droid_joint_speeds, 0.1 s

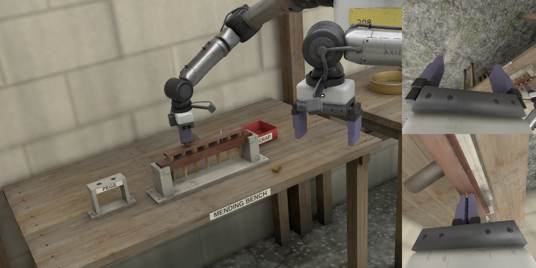R joints -55 53 31 94 65 -64 -154, 143 -653 180, 0 0 -100, 68 73 0, 3. L joints 80 15 -81 90 81 -96 73, 528 -1 452, 0 0 -100, 0 -100 0, 94. Torso joints 594. Base. Camera 1373 335 862, -74 -55 -39, -55 82 -13

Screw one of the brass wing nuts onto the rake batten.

[0.25, -0.25, 0.12, -0.01, -0.21, -0.29, 1.75, 1.00, 0.00, 0.00, 0.00, 0.00, 0.00, 0.00, 0.00, 0.00, 0.000, 0.000, 0.000, 0.00]
